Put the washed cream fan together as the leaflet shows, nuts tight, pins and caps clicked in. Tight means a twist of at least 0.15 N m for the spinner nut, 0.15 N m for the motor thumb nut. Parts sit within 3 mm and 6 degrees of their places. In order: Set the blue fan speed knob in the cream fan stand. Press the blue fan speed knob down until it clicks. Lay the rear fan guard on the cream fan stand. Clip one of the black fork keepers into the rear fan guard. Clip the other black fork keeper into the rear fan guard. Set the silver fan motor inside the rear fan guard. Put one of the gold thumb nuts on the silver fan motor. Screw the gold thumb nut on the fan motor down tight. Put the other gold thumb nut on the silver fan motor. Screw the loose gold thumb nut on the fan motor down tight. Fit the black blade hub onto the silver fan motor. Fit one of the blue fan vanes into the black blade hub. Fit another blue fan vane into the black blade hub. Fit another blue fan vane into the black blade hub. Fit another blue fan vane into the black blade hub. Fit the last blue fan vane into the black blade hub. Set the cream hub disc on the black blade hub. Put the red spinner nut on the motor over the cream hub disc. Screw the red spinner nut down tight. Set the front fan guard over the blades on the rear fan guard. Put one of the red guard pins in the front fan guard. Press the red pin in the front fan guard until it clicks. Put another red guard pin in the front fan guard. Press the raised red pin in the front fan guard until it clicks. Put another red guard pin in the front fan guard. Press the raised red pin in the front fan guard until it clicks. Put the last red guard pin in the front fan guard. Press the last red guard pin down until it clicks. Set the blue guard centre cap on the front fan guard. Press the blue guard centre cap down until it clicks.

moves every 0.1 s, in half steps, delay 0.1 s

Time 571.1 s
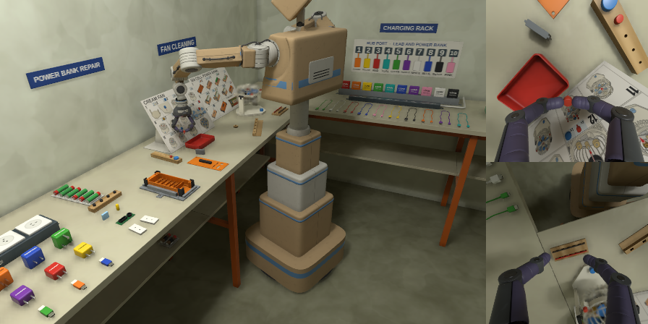C527 R565636780500600500426500433052t500465646i500534647e611546797 L417663662499600500405499470010t500515630i500488630e440565620

L570462611501564498500i500503498
L570462611499564498500i500502499
L569462607500564500500
L569462609500564500500
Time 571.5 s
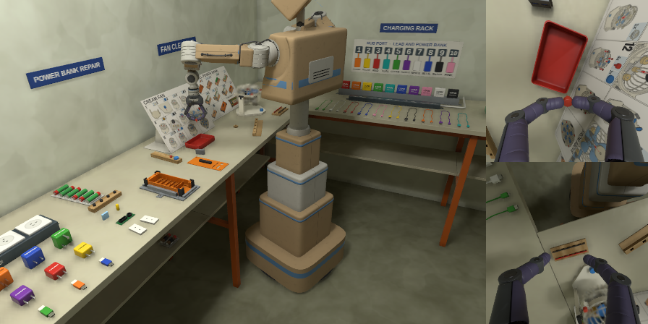C527 R565636780500600500426500433052t500465646i500534647e611546797 L430656685499600500401500517010t500515630i500488630e439561636

L565464602500560500500i500503499
L553470582499550498500
L541478561501538498500e523484564
L524488531502520499500
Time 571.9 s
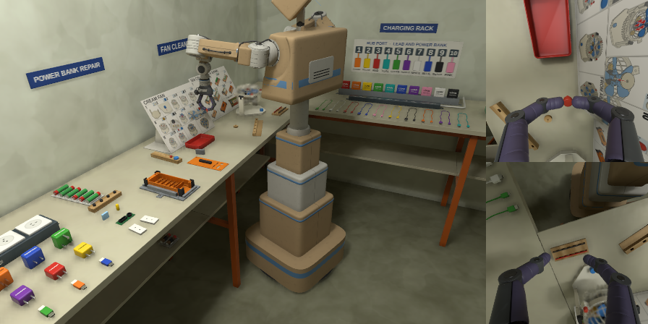C527 R566636780500600500426500433052t500465646i500534647e611546797 L441650703499600500414500551010t500515630i500488630e443556654

L509494510
hold
hold
L499498498500500500500
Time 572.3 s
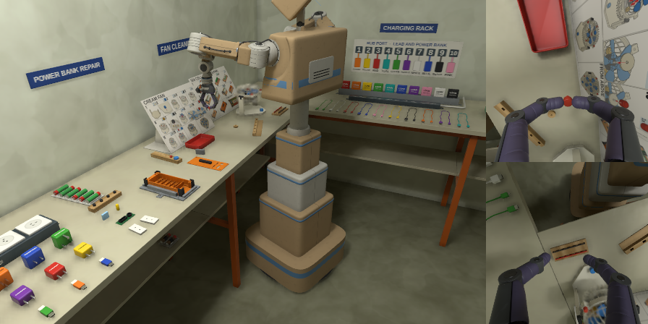C527 R566636780500600500426500433052t500465646i500534647e611546797 L444649707500600500419500559010t500515630i500488630e445555658

hold
B501496495
B505485481
B509471463
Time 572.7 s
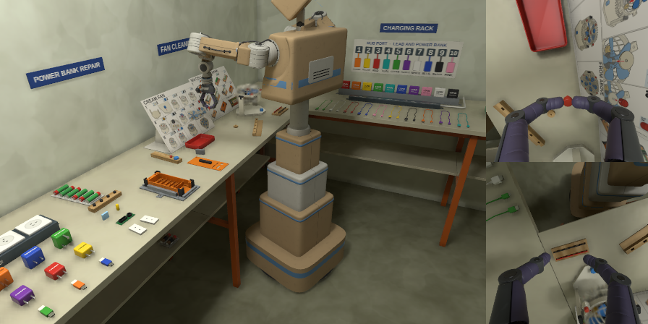C527 R567636781500600500425501434052t500465646i500534647e612546798 L445649709500600500420500559010t500515630i500488630e445555660

B511460449
B512455443
B512459449
B508472465
